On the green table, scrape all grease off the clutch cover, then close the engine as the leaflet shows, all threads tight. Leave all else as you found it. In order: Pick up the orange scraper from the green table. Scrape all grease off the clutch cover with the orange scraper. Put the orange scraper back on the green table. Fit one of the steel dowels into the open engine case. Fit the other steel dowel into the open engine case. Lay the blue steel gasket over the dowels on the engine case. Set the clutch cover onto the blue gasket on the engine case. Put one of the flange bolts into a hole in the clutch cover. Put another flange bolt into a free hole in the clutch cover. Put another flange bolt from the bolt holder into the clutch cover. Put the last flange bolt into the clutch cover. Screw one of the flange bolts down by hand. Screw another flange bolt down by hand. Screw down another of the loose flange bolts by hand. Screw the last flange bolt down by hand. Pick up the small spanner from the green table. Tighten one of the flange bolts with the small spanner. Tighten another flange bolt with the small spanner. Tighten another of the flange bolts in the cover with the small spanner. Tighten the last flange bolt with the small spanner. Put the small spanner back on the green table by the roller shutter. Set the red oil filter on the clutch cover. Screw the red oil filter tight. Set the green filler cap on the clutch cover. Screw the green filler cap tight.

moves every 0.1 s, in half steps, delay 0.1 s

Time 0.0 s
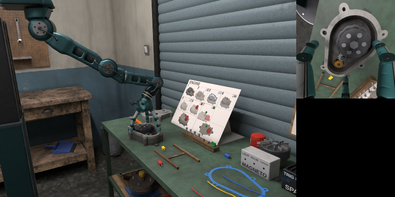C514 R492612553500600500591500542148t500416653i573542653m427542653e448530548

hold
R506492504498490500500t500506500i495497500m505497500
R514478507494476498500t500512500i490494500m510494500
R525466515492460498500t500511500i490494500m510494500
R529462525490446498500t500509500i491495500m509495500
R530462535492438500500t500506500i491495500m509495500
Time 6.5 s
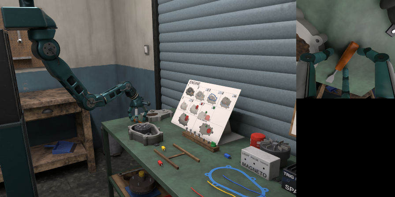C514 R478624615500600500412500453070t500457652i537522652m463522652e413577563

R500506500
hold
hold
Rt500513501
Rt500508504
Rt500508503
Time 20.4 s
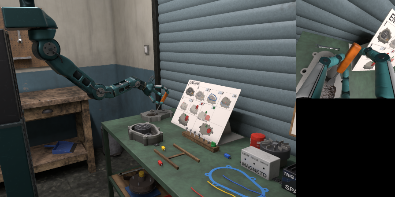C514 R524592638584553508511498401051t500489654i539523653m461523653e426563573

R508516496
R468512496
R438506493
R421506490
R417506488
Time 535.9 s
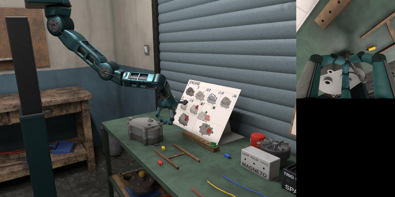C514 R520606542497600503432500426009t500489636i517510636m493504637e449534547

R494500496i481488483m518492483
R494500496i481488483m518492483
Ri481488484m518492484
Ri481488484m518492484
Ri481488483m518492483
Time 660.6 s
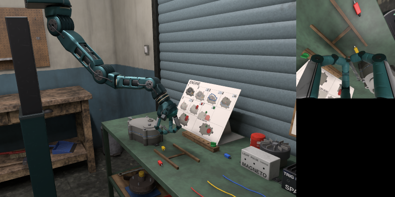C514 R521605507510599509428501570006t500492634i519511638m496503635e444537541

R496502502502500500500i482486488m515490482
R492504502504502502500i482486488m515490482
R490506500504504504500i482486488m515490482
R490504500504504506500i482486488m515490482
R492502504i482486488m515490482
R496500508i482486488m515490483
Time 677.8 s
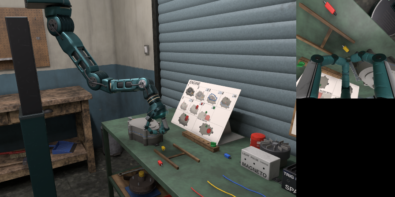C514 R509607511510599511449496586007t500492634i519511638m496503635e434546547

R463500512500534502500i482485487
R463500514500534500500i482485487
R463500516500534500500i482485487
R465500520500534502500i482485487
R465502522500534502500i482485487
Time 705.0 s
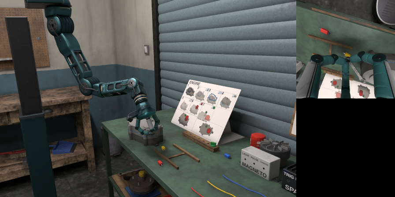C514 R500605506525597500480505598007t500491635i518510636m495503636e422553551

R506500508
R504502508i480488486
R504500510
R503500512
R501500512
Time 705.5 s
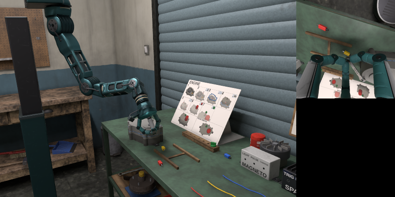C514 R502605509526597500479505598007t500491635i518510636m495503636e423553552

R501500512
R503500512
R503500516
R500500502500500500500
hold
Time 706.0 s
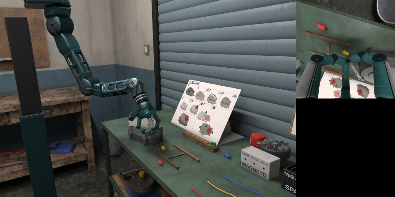C514 R501605510526597500480506598006t500492634i518510635m495503636e422553553

R502500502
Ri479488486
hold
hold
R500498498504498500500
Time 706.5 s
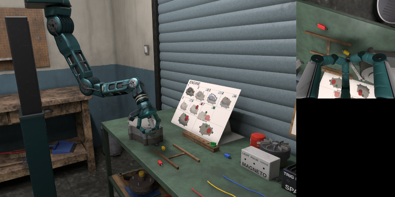C514 R502606510526597500480506598006t500492634i518510635m495503636e422553553

R498498490
R497498484
R497498484
hold
hold
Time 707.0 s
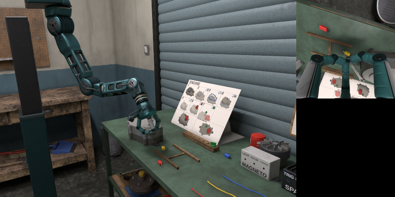C514 R501605507526597502479504598006t500492634i518510635m495503636e423553551

R500500500
hold
hold
hold
hold
R502500502500500498500
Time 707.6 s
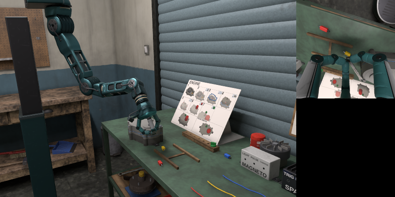C514 R501605507526597501479504598006t500492634i518510635m495503636e423553551

R506500506496498494500
R508500510494496492500
R504500510496496494500
R502498510
R500500510
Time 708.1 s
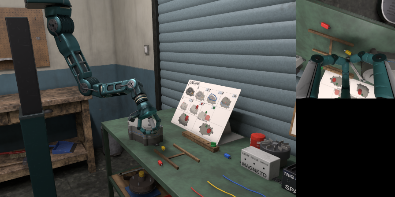C514 R503605508530595499477508597006t500492634i518510635m495503636e421554552

R500500510
R500500510
R501500512
R501500512
R500500510
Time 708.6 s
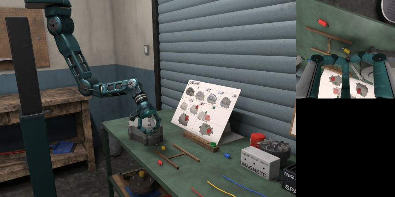C514 R503605511530595499477508597006t500492634i518510635m495503636e420554554

R500498506
R500498504
hold
R500500502
hold
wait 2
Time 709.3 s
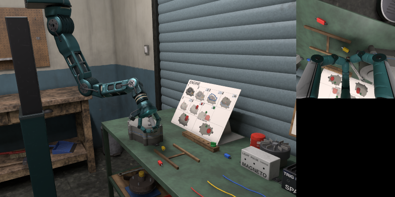C514 R503605513530595499477508597006t500492634i518510635m495503636e420554554

hold
R496502500
R490502500
R488502501500502500500
R488504503500506500500
R488504505500508500500
R490502504500508500500
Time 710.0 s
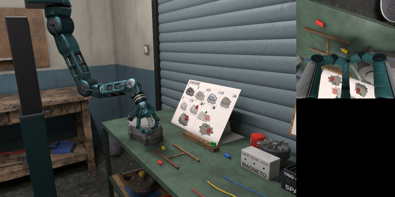C514 R501606513530595498479508597006t500492634i518510635m495503636e418555555

R490500504498510500500
R490500504500510500500
R488502505500510500500
R490500504500510500500
R490500506500508502500
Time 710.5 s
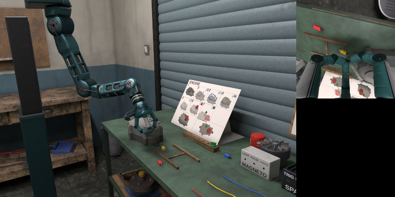C514 R498606514530595495488509599006t500492635i518510635m495503636e417556557

R490500506500508500500
R490500506500510500500
R490500504500510500500
R492500504500508500500
R490500506500508502500
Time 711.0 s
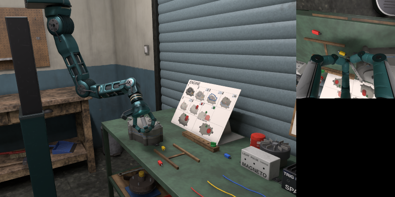C514 R495606515529595493497509600006t500492635i518510635m495503636e415557558

R490500506500510500500
R490500506500510500500
R492500506500508500500
hold
hold
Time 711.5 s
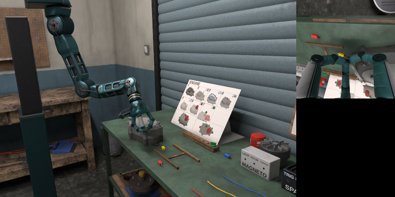C514 R493606517529595490505509600006t500492635i518510635m495503636e414557559

hold
R506496496500502500500
R512494491500504500500
R505496488500504500500
R497498484
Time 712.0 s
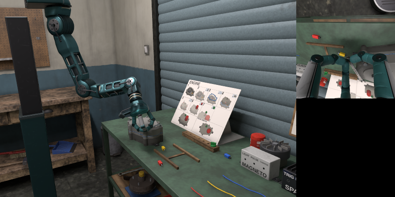C514 R494606516529595490507509599006t500492635i518510635m495503636e416557559

R493498482
R491496480
R493494484
R495494486
R498496492
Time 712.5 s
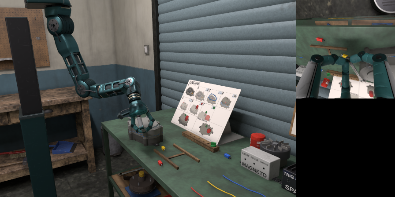C514 R493605512528595490508509599006t500492635i518510635m495503636e416557557

hold
hold
hold
hold
R500482500
R502462506500500502500
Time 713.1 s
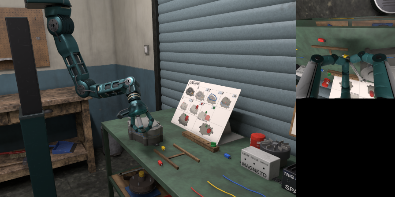C514 R492604511528595489508509599006t500492634i518510635m495503636e415556557

R521452527498496506500
R539450554498492508500
R550452572500488508500
R552456580500484508500t500510491i480489487m515490482
R552460584502482506500
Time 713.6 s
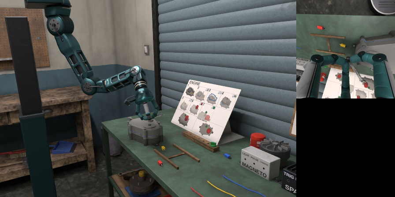C514 R501591523524597490500510600006t500492635i518510635m495503636e423554559

R550460586502484504500
R548458586502484502500
R546458586502482500500
R544460588502482500500
R544460590502482500500
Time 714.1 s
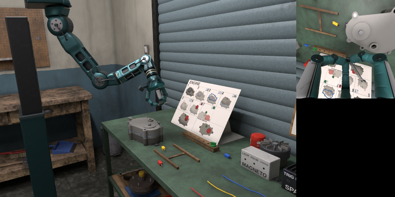C514 R514581546522597495484509598006t500492634i518510635m495503636e435548566

R542458590502482500500
R538458588504482500500
R536458588502482498500
R536456590502480498500
R534456590502480498500
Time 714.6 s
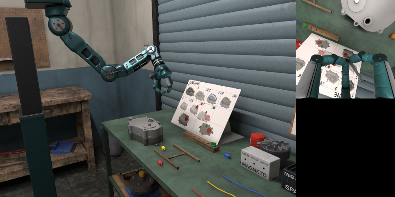C514 R526568573523597500466508594006t500492635i518510635m495503636e446538578

R530456591502482496500
R529454593502482496500
R529452593502482496500
R526452591502480496500
R524452591502480496500
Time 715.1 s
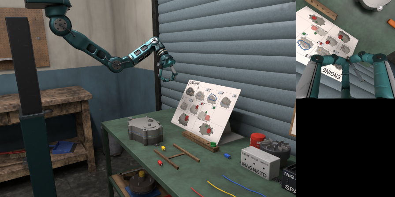C514 R534557595526597505452508587006t500492635i518510635m495503636e452530587

R522452591502482496500
R520450591502482494500
R518450591502480494500
R516448591502480494500
R514448591504480494500
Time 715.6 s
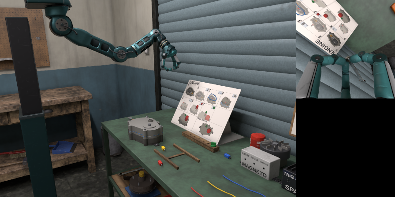C514 R540544620528595510437510577006t500492635i518510635m495503636e457517599

R514448591504480494500i480489488m515490482
R512452584502480494500
R510458574500482496500
R507474556500486498500
R506488536500490500500
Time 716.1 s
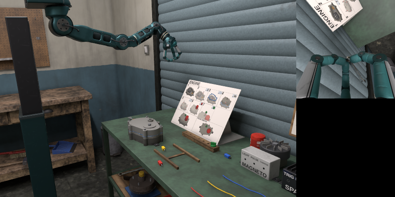C514 R543532643530594516425512565006t500492635i518510635m495503636e459499610

R503496518500494500500
hold
hold
hold
hold
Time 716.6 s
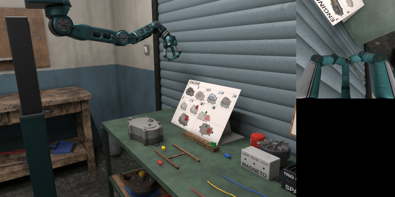C514 R544531646529594517423513562006t500492635i518510635m495503636e459494612

R500502498
hold
R502500498
hold
hold
hold
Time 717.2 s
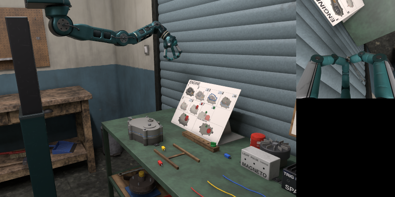C514 R544531646529594517423513562006t500492635i518510635m495503636e459494612

R498502500
R498506500t500511490i480489489m516490482e500508500
R500514500e500514500
R500520500e500520500
R500528500e500528500
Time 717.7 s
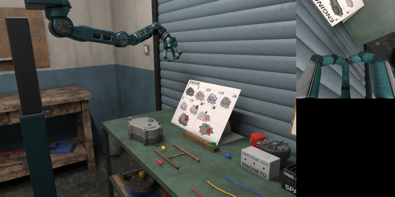C514 R544534646529594517423513562006t500492635i518510635m495503636e459497612

R500534500e500534500
R500542500e500540500
R500546500e500542500
R500546500e500542500
R500542500e500542500
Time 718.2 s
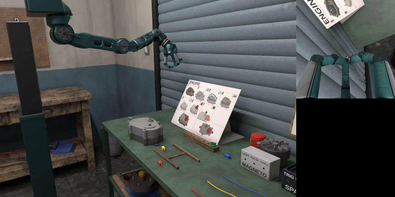C514 R544544646529594517423513562006t500492635i518510635m495503636e459505612

R500538500e500540500
R500538500e500538500
R500536500e500538500
R500540500e500542500
R500542500e500544500
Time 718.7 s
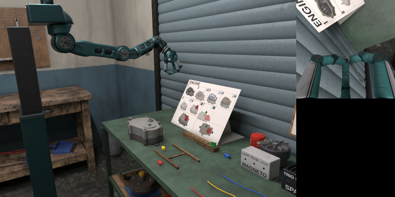C514 R544555646529594517423513562006t500492635i518510635m495503636e459516612

R500544500e500544500
R500544500e500544500
R500542500e500542500
R500542500e500542500
R500540500e500542500
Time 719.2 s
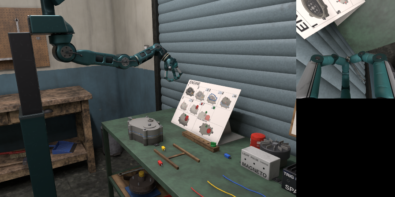C514 R544567646529594517423513562006t500492635i518510635m495503636e459528612

R500542500e500544500
R500544500e500546500
R500546500e500548500
R500546500e500546500
R500546500e500546500
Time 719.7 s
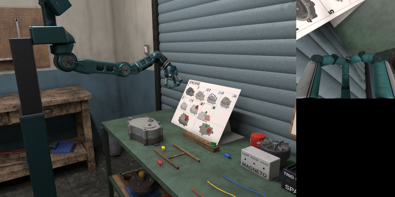C514 R544579646529594517423513562006t500492635i518510635m495503636e459540612

R500546500e500546500
R500546500e500546500
R500544500e500546500
R500546500e500548500
R500544500e500546500
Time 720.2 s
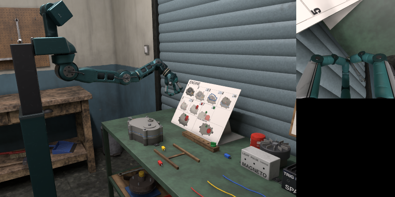C514 R544592646529594517423513562006t500492635i518510635m495503636e459553612

R500544500i480489490m516490481e500546500
R500544500e500546500
R498546500e500546500
R500542500e500544500
R500542500e500544500
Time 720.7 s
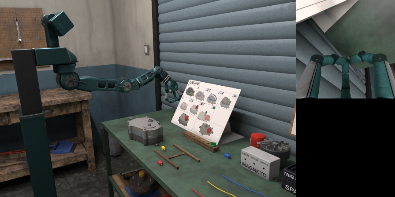C514 R544604646529594517423513562006t500492635i518510635m495503636e459565612

R500544500e500546500
R500544500e500546500
R500538500e500542500
R500530500e500536500
R500522500e500526500
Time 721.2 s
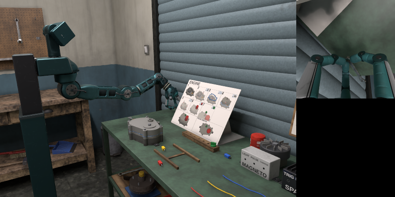C514 R544615646529594517423513562006t500492635i518510635m495503636e459577612

R500514498e500516498
R498508498
hold
hold
hold
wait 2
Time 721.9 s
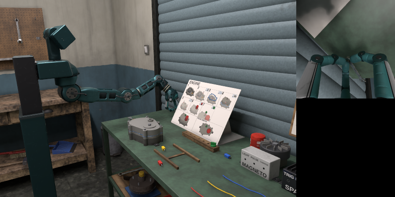C514 R544618646529594517423513562006t500492635i518510635m495503636e459581612

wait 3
R500512500
R498524500
R498534500
R498536500502498498500
R498530500
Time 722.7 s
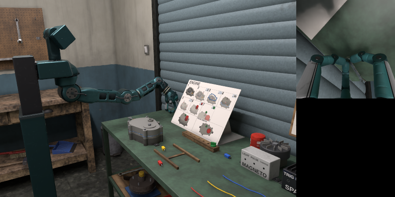C514 R543622646529594517423513562006t500492635i518510635m495503636e459583612

R500522500500500500500
R500514500
R500510500
R500506500
hold
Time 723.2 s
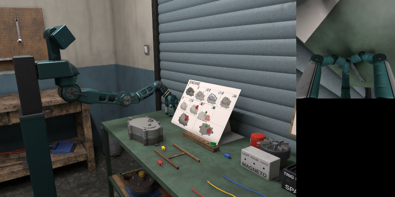C514 R543628646530594517423513562006t500492635i518510635m495503636e458587611

hold
R500500500
hold
hold
hold
Rt500507494i487493495m510493489
